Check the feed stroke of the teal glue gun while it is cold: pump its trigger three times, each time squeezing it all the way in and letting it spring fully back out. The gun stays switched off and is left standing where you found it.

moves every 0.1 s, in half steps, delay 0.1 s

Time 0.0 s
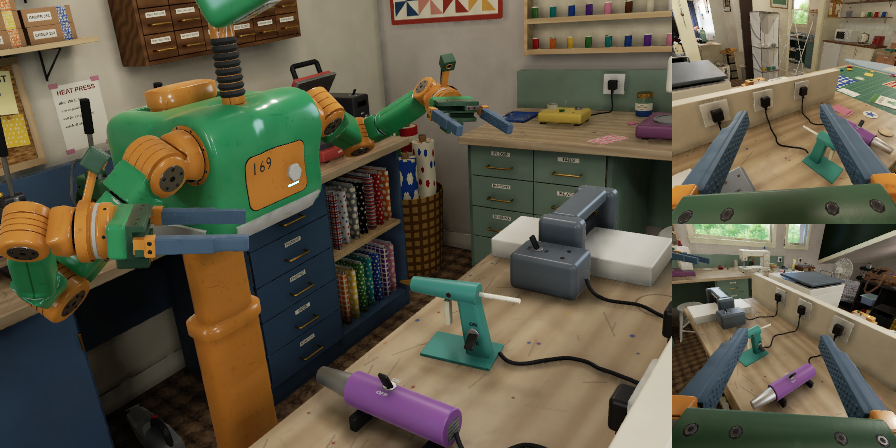C521 R467562418597516518518498402080e393587441 L556563505525512404404487474080e502579585

hold
R509506505497496503500 L497506495503504499500
R523518512496492507500 L494516485505510497500
R544530519492486512500 L492530474508516496500
R559540524486480516500 L490540465510522495500
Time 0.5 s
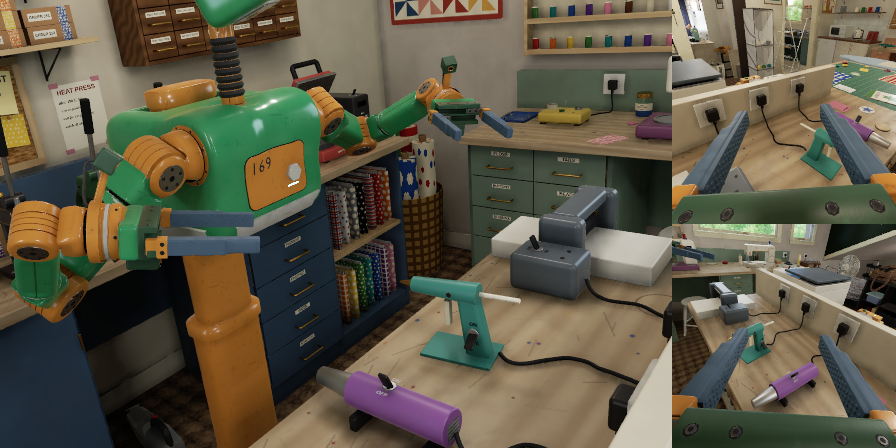C521 R471564419596519521522497403080e393586440 L556565503520513403403488478080e503578584

R569544527485476520500 L490546461513526494500
R573546526485476520500 L490548461513526494500
R560540522486480516500 L490540467510522495500
R541530516489486513500e513446462 L493530477508516496500
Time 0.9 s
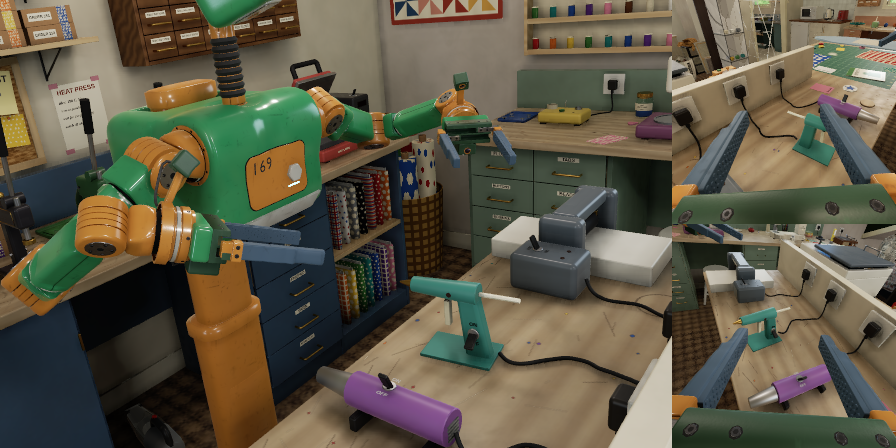C521 R486573424587536534539491409080e396578430 L554575494503521402400494496080e511576582

R529520514492490510500e510444470 L492522485507512498500
R525518513493490508500 L492518487507510498500
R526520511493490508500 L492518485505510497500
R535524509492490510500 L492524479506514496500
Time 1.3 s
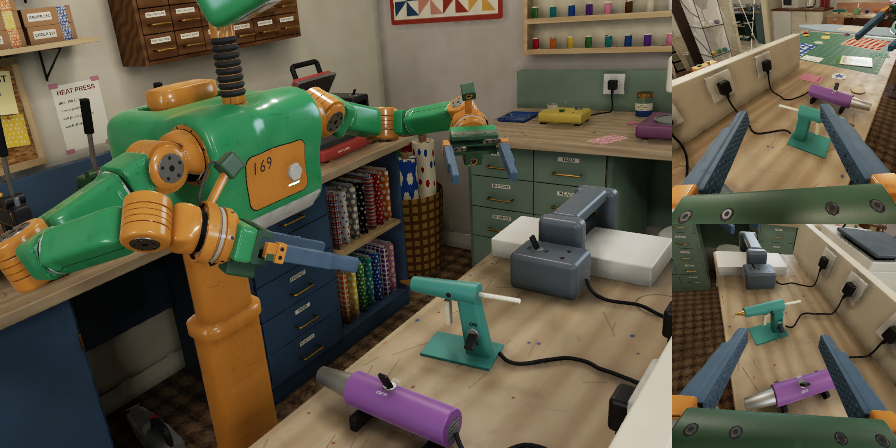C521 R493578427581544539548490413080e399566423 L553580490494526404400496505080e516572580

R546528513490486511500 L492530474508516496500
R553530520489482513500 L494534475509518497500e534492473
R556534523486480516500 L492538474510520495500e532520460
R559540524484480518500 L489542469511524493500e530538447
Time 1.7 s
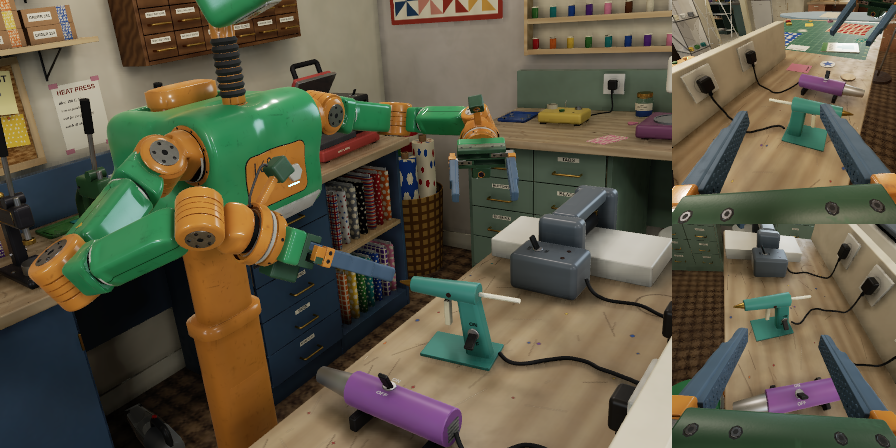C521 R504585430572554545558490419080e413571418 L552586485484531406401498517080e523569576

R561544525483478520500 L487544464513526494500e532538437
R561546525483476520500 L484544461515526492500e531530432
R557546525483476520500 L482542460515526492500
R553546524483478520500 L481542462513524492500
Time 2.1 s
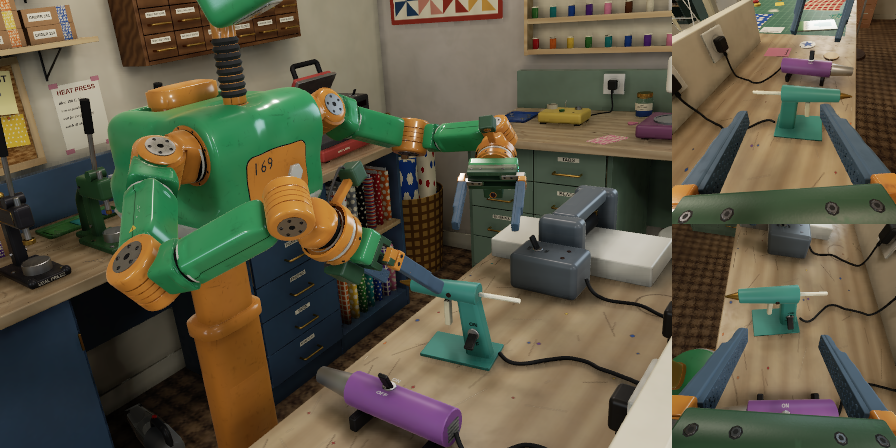C521 R517594435554568549573491432080e436573417 L549596477468541415406500535080e529577564

R544542521484480518500 L481536468511522493500
R532536519487484515500 L484528473508518494500
R520526515491488509500 L487520481506512496500
R511516510494492506500 L489514488505508497500
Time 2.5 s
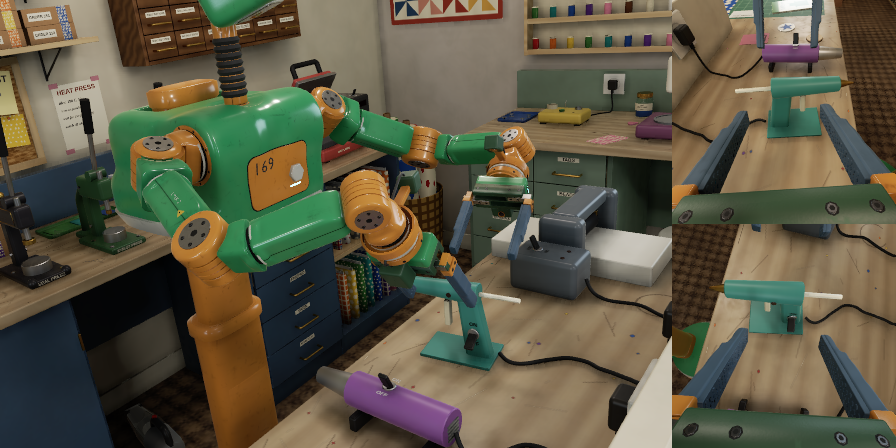C521 R526603440538579549582495444080e454569422 L546604470457548424413500549080e533579551

R503508503495496503500 L492506493
R499502502
hold
hold
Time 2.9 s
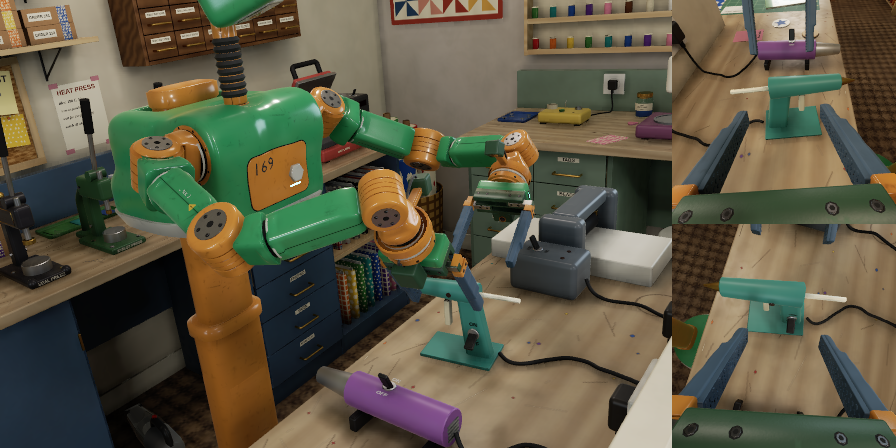C521 R528605441535581548584496446080e459568424 L545605469455550426414500551080e534579548

R496500501
hold
L496500501
hold
L496498501
L496498501
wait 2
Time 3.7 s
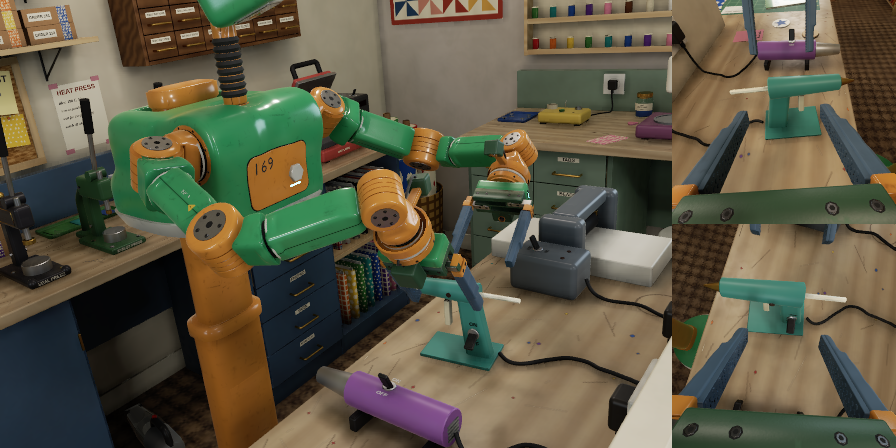C521 R528605441535581548584496446080e458568424 L545605469456550426414500551080e534579548

R506522519502500501500 L488520492
R515548537503502499500 L478542482501500498500
R523564546503502499500 L471548467
R527568547 L467542453
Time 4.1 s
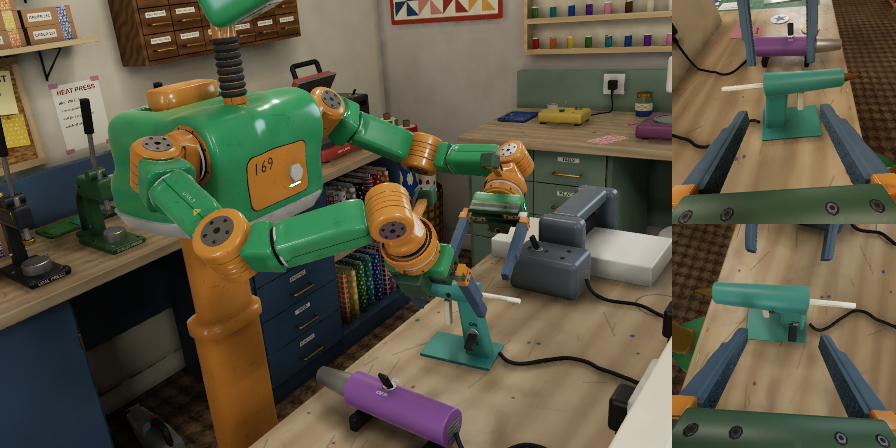C521 R530611445535580548584496445080e460571426 L543611466456550426414500551080e533581547

R525562540 L467534453
R521552532 L473528460
R513538523 L480518470
R507526517499500497500 L484512480
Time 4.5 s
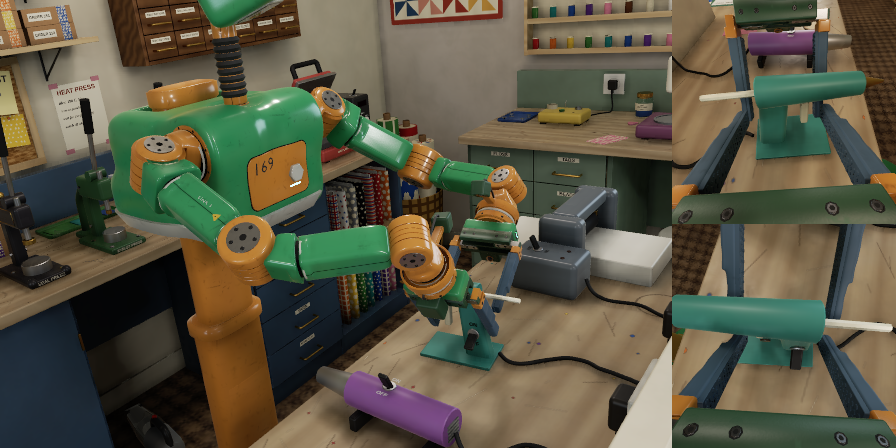C521 R536624453535580549584497445080e464576433 L537618457455550426414500551080e531586541

R503516509 L489508488
R501508504 L492504493
R499502502
hold
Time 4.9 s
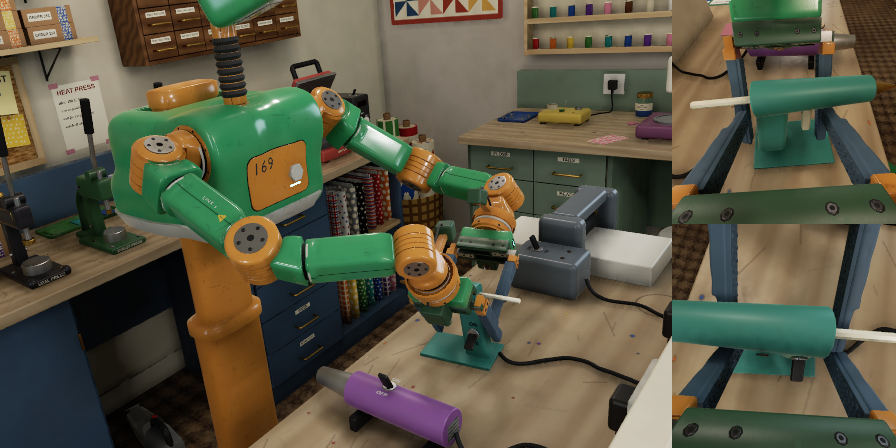C521 R538627455535580549584496445080e466577435 L535620454456551426414500551080e530587539

hold
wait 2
R493498502
R491498501
hold
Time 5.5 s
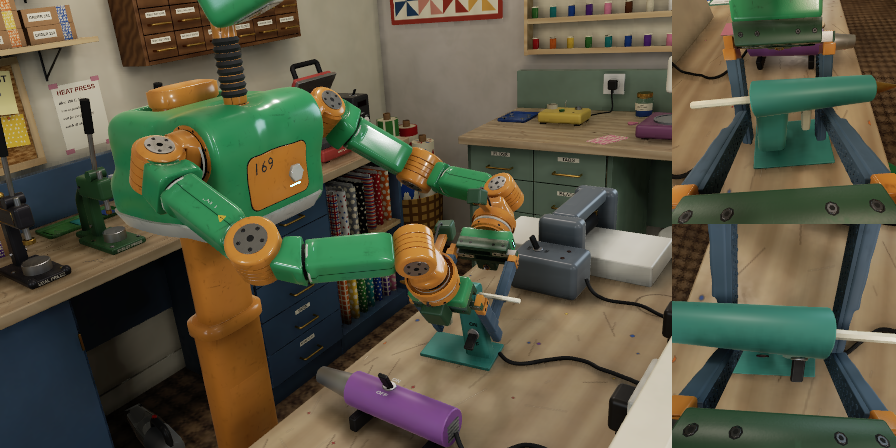C521 R537627455535580548584496445080e466577435 L535620454456551426414500551080e530587539

hold
hold
R497498503500500500460 L496500501500500500460
R497498501500500500460 L496500501500500500460
R496500501500500500460 L497498501500500500460
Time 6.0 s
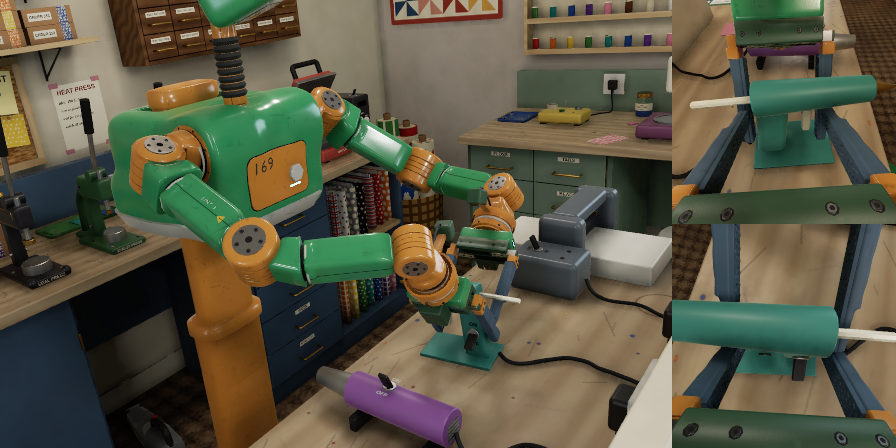C521 R537627455536580548584496445066e465577435 L535620454456551426414500551070e530587539

R493500502500500500490 L497498501500500500490
R493500502502500501490 L496498501500500500490
R493500502502500501490 L497498501500500500490
R494500500500500500490 L498498499500500500490
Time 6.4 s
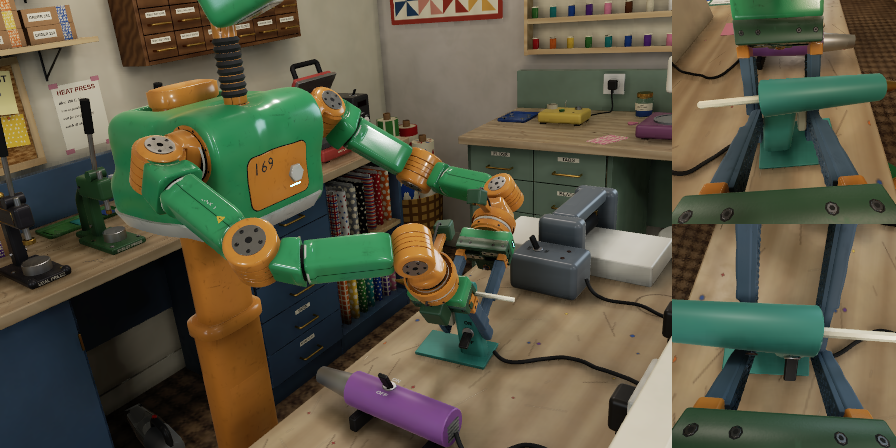C521 R537627455536580548583496445052e465577435 L535620454456550426414500551047e530587539

hold
hold
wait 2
R496500501500500500528 L497498501500500500533
hold
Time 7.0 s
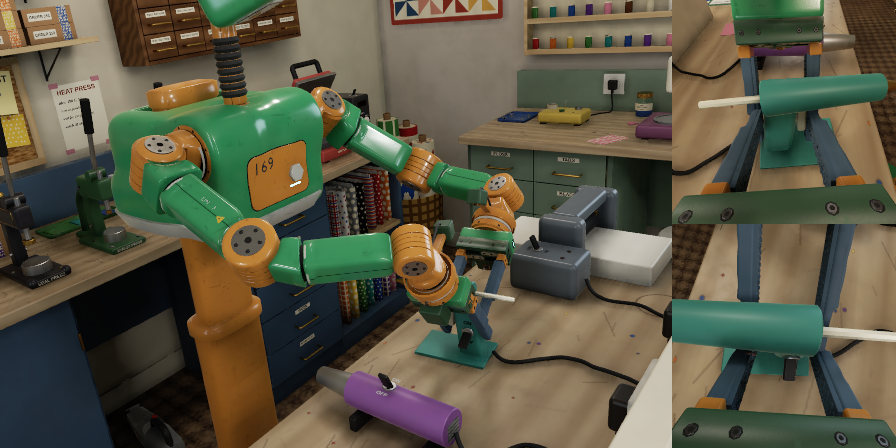C521 R537627455536580548583496445053e465577434 L535620454456550426414500551047e530587539

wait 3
L496500499
hold
hold
R496498501500500500460 L497500501501500498460
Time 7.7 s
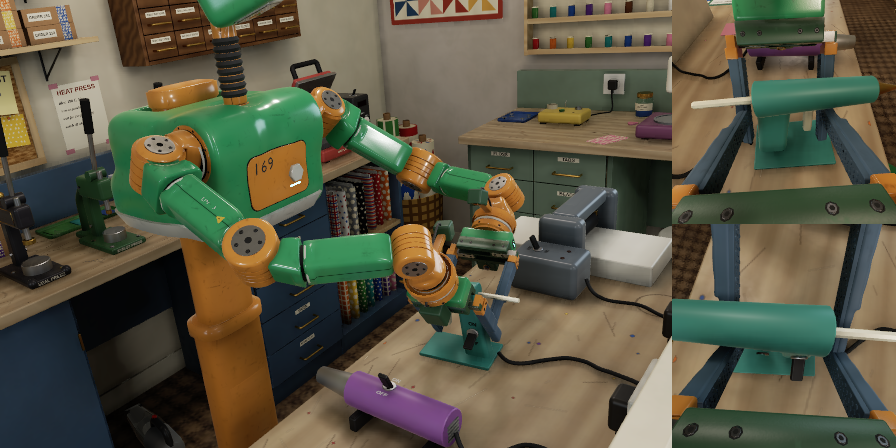C521 R537627455536580548583496445080e465577434 L535620454456550426414500551080e530587539

R495498503500500500460 L497500501501500498460
R496500501500500500460 L496498501500500500460
R493500502502500501490 L496498501500500500490
R493500502501500503490 L496498501500500500490
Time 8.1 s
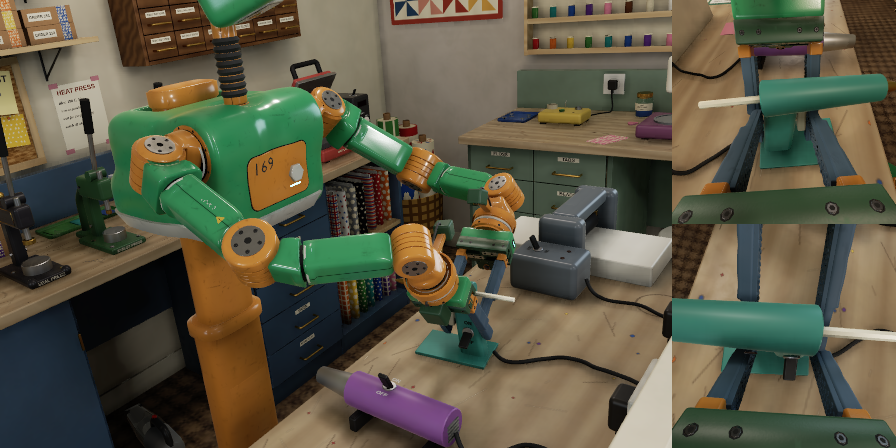C521 R537627455536580548583495445052e465577434 L535620454456551426414500551047e530587539

R495500503501500503490 L497500501500500500490
R495500503500500500490 L498500499498500499490
hold
hold
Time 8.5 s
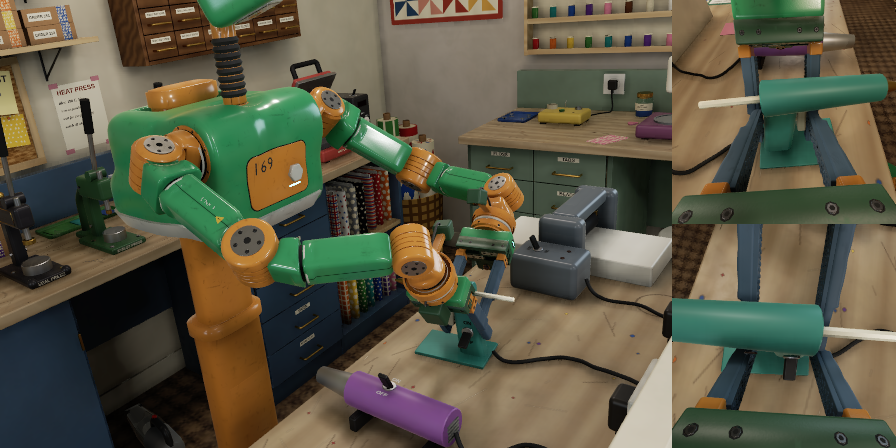C521 R537627455536580548583495445052e465577434 L535620454456551426414500551047e530587539

L498498499
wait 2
R496500501501498503528 L498498499500498500533
hold
R495500503500500500500
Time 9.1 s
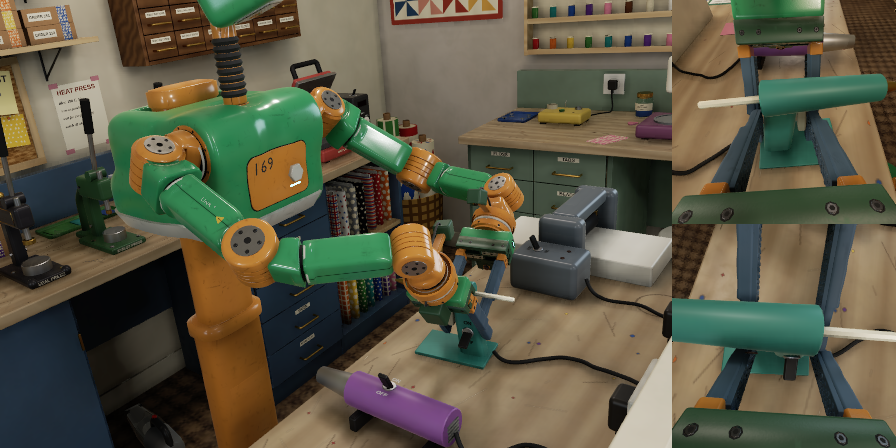C521 R537627455536580548583496445064e465577435 L535620454456551426414500551059e530587539

L497500501
hold
hold
hold
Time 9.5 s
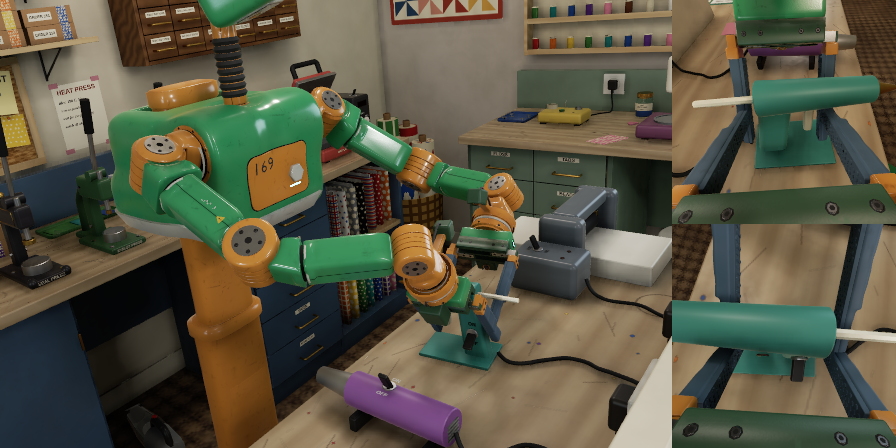C521 R537627455536580548584496445080e465577434 L535620454456551426414500551080e530587539

R496500499500500500460 L496500501500502500460
R498500499500500500460 L496500501500500500460
R497498501500500500460 L498500499500500500460
R495498503500500500490 L497498501
R495498503500500500490 L496498501
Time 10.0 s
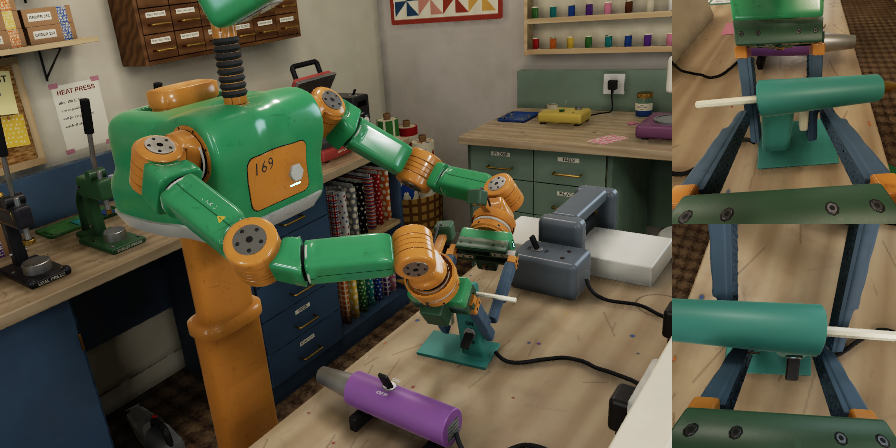C521 R537627455536580548583496445058e465577435 L535620454456550426414500551080e530587539

R495498503500500500490 L496498501501500498460
R495498503502500501490 L497500501501500498460
R493498502502500501490 L498500499498500499490
R493498502502500501490 L496500499498500499490
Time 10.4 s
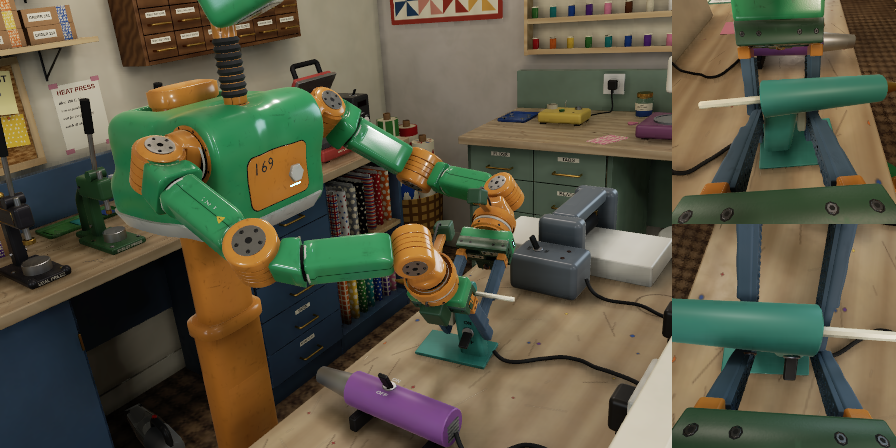C521 R537627455536580548583496445053e465577435 L535620454456551426414499551047e530587539

R493498502502500501490 L496500499500500500490
hold
hold
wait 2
R493498502499498502528 L496500499501500498534
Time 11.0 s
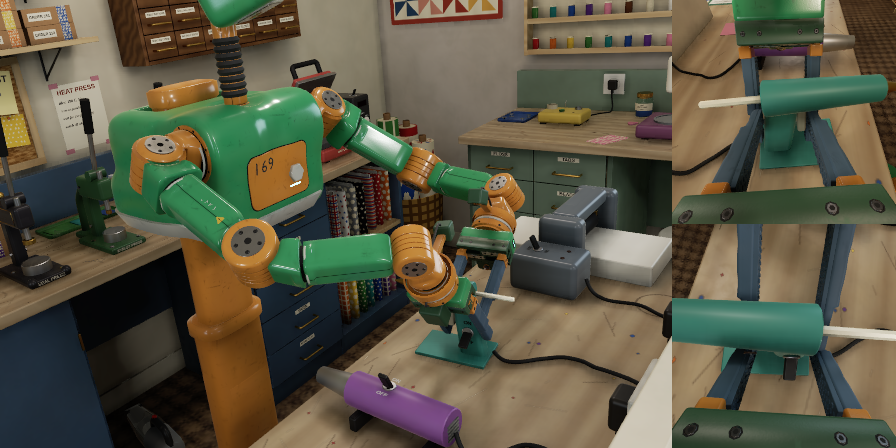C521 R537627455536580548583496445052e465578434 L535620454455550426414499551046e530587539

hold
R496498501502500501500 L498500499
hold
hold
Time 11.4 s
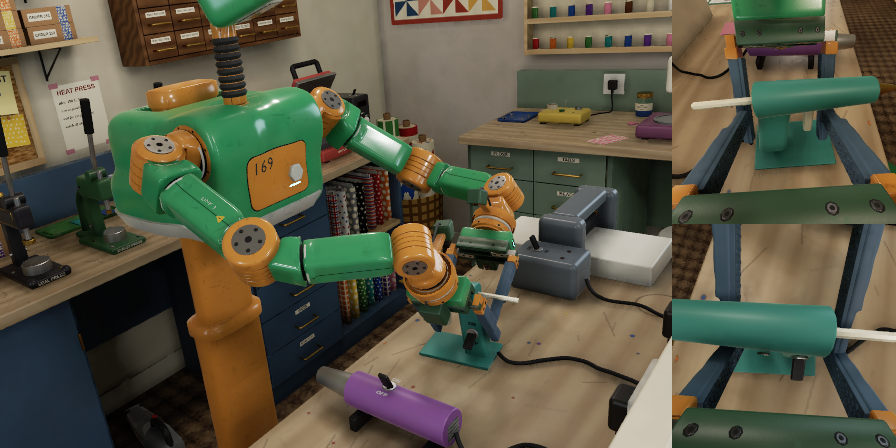C521 R537627455535580548583496445080e465577435 L535620454456551426414500551080e530587539

hold
hold
R496500501
R494494498 L498496506
R489482490 L506490515
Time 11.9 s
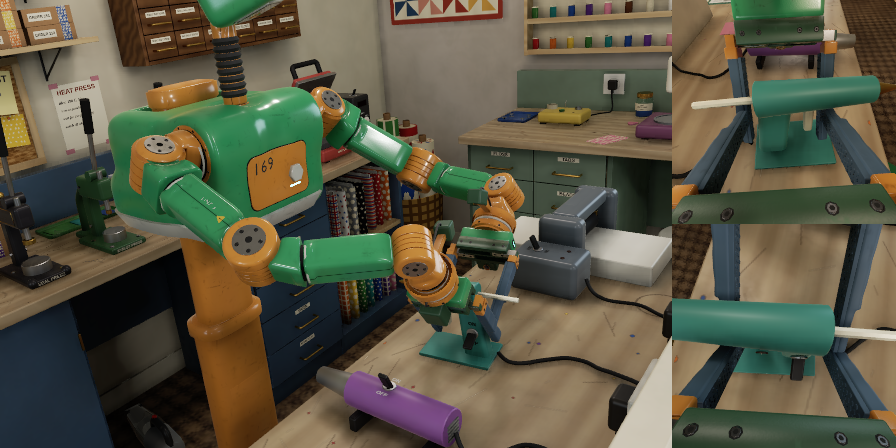C521 R537627455535580549583497445080e465577435 L535620454456551426414500551080e530587539

R480464479 L512480527
R472448470 L518472540
R467436466 L522464547
R464428463 L522458554
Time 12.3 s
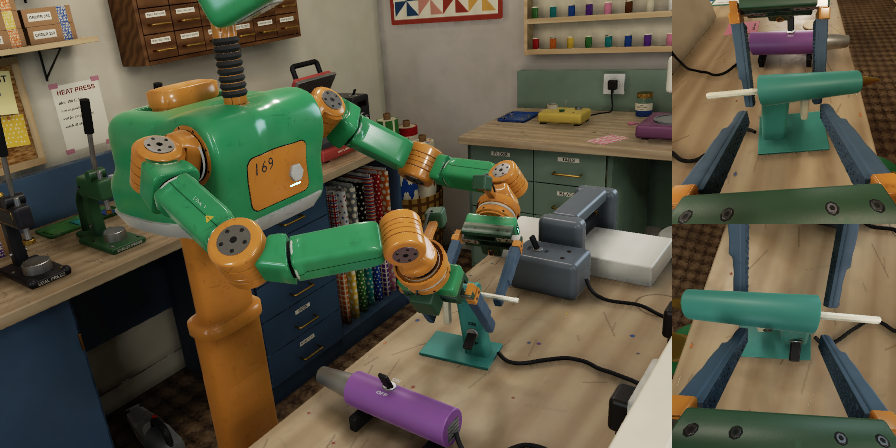C521 R533618450536580548583496445080e462575430 L539615461456551426414500551080e531585543

R461422466 L520452555
R460416474 L512446552
R461420483 L501444547
R466434495501500503500 L492450535
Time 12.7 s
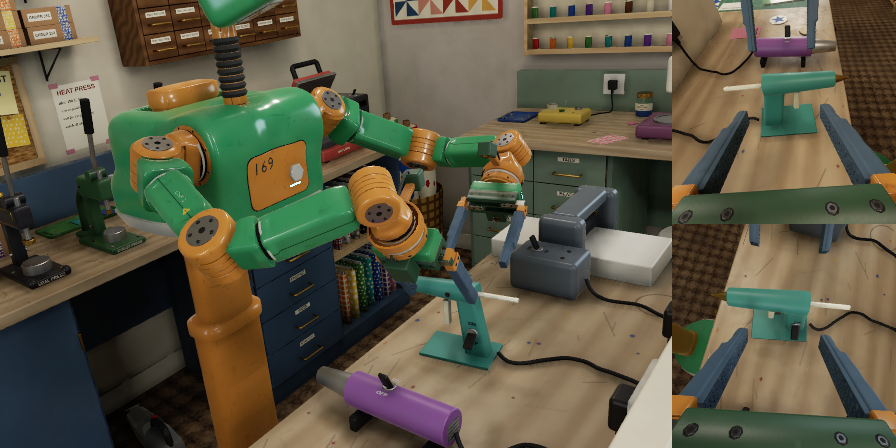C521 R526601443536580548583495445080e456569423 L543604472456551426414500551080e533580551

R476454503 L491464522
R489478503 L493482508
R496494501
hold
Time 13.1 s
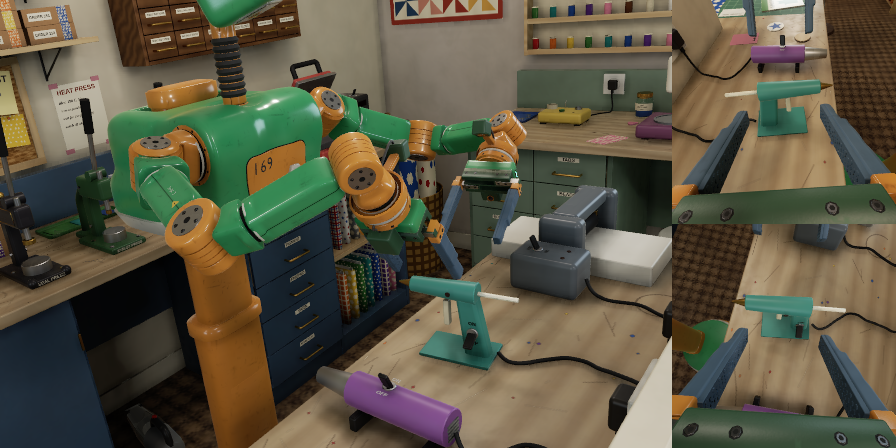C521 R522593443535580548583496445080e454565421 L542598476456551426414500551080e533577556

hold
hold
hold
hold
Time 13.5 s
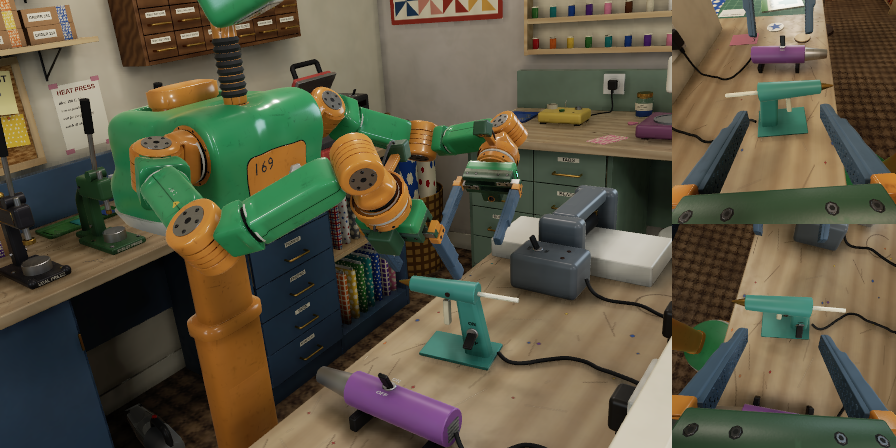C521 R522593443535580549584497445080e454565421 L543598476456551426414500551080e533577555

hold
hold
hold
hold
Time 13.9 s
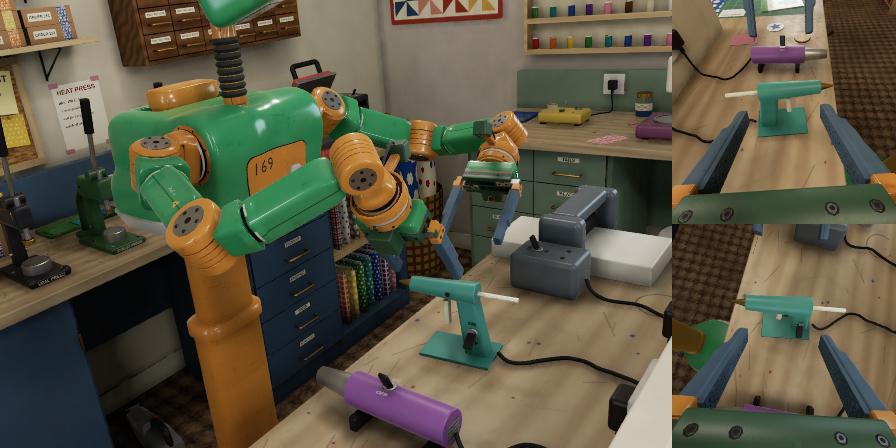C521 R522593443535580549584497445080e454565421 L543598476456551426414500551080e533577555

hold
hold
hold
hold
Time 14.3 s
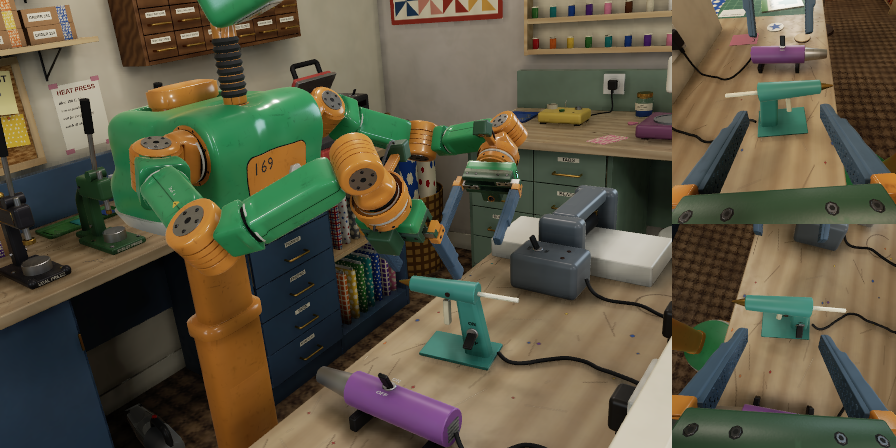C521 R522593443535580549584497445080e454565421 L543598476456551426414500551080e533577555

done
